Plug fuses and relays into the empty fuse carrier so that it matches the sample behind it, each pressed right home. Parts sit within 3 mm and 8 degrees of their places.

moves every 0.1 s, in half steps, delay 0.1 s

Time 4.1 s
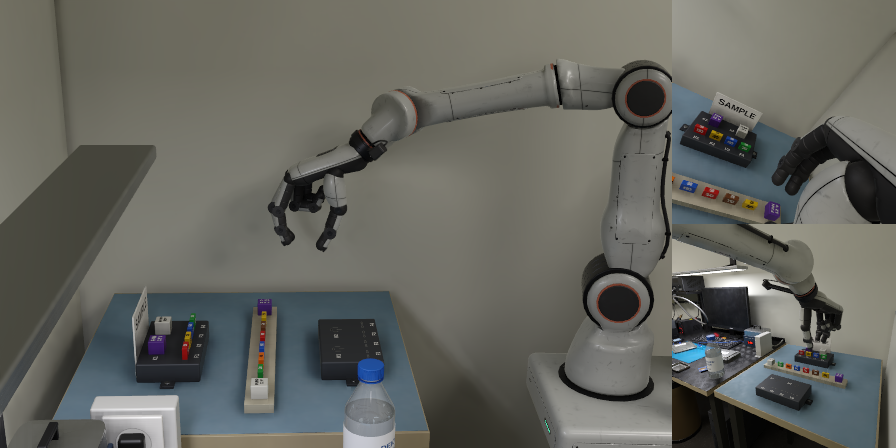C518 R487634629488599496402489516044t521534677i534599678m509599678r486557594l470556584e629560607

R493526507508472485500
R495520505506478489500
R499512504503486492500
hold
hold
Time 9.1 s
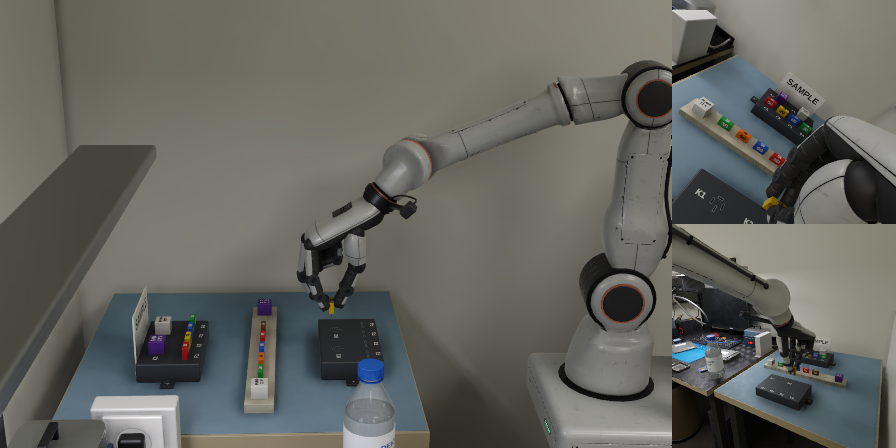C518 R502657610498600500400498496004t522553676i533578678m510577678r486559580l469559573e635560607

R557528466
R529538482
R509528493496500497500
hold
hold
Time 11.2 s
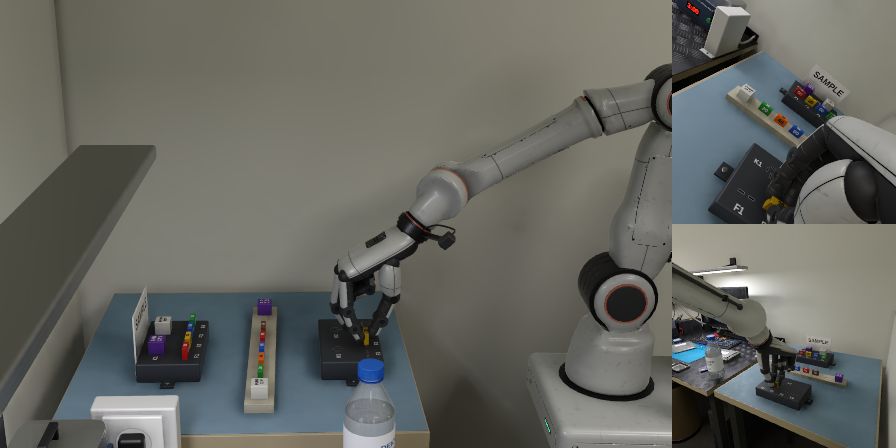C518 R516668602499600500400499493003t522553676i534577678m509577677r486561579l469560572e643561607

R504534503
R504530503
R504514501
R502500500
R502496500
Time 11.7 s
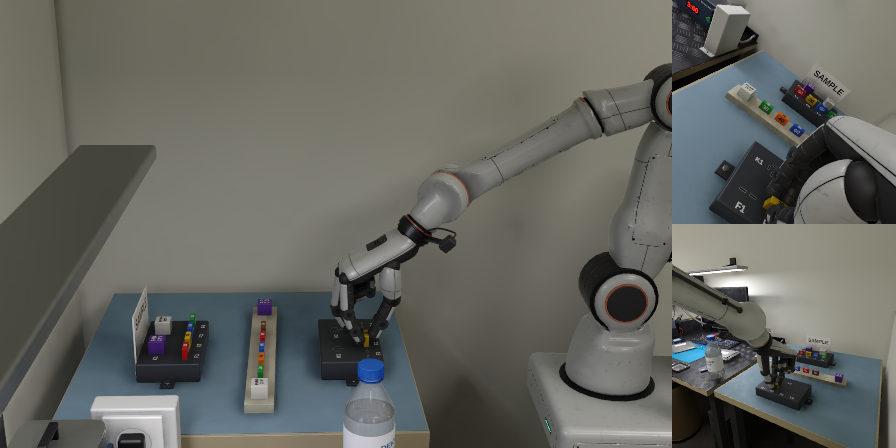C518 R516669602498600500400498493002t522553676i534577678m510577677r486561579l469560572e643561607

hold
hold
R502496500
R502494500
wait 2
Rt501517494i498492497m499492496
Rt500501500i500499500m500499500
Rt500499500i500501500m500501500
Rt500499500i500501500m500501500
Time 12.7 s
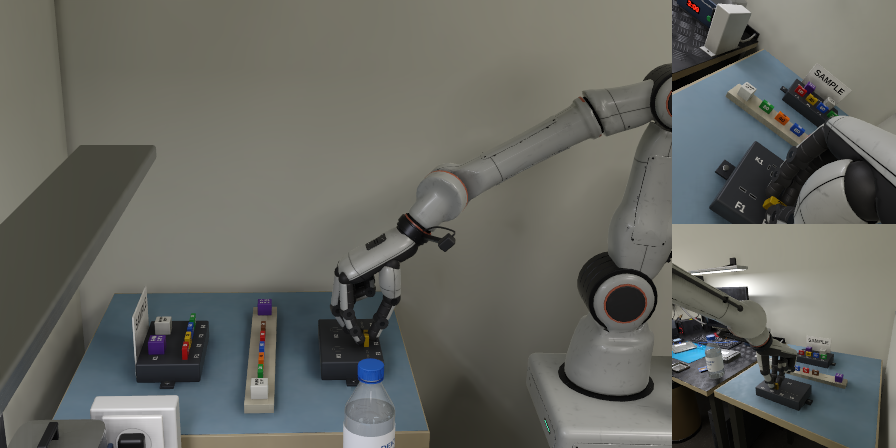C518 R516669602499600500400499493004t522552676i535578678m510578678r486561579l469560572e643561607

Rt500498499i500502499m500501499
R500496502t500498499i500502499m500502499
Rt500492500i500510499m500511499r500497504l501497503
Rt500491501i499511501m499513500r500495505l500498504
Rt500494501i499508501m499509500r500499507l501497508
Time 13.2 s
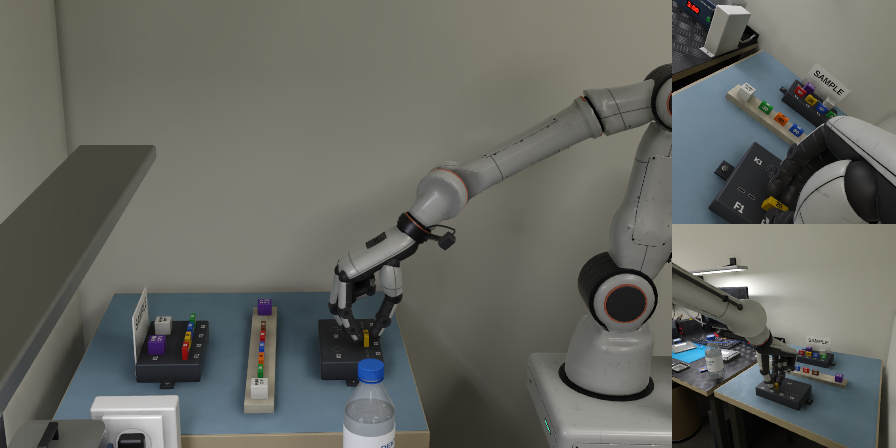C518 R516668602499600500400499493011t522549675i535581677m510581678r486561580l469560572e644561607

Rm499502500r500499506l500499505
hold
Rr500500503l501500502
Rr500500503l501500502
Rr500500503l501500502
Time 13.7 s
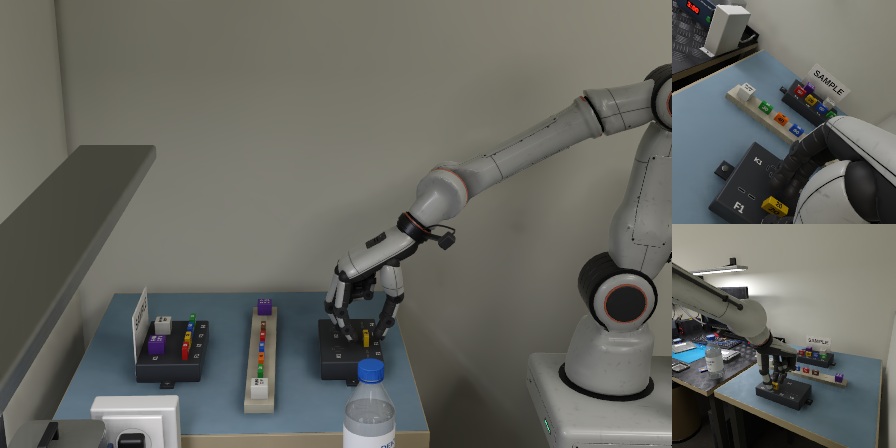C518 R516668602499600500400499493028t522542677i534591678m509591677r486557589l469556581e644561607

R500488500r500500503l500500502
R502470500l500500502
R483458504l500499502
R451460507l501499501
R419472513
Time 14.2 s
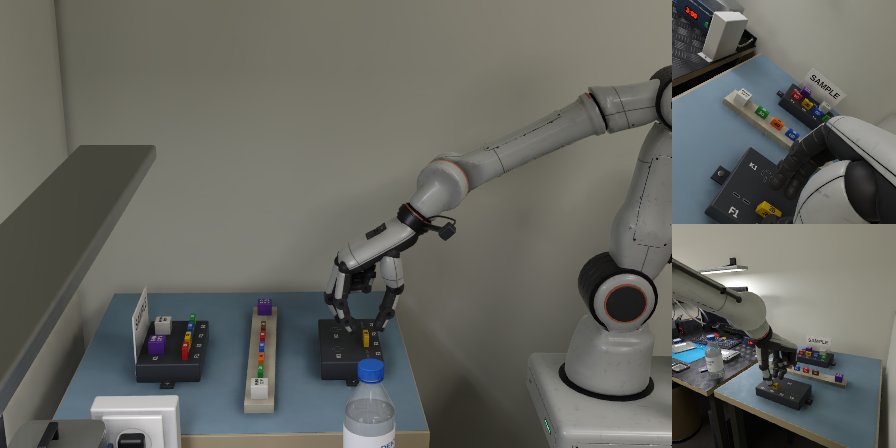C518 R516664602499600500400499493028t522542677i534591678m509591677r486557593l469556584e645561606

R405488515
R399496516
R399498516
R397498516500502502500
R399502516
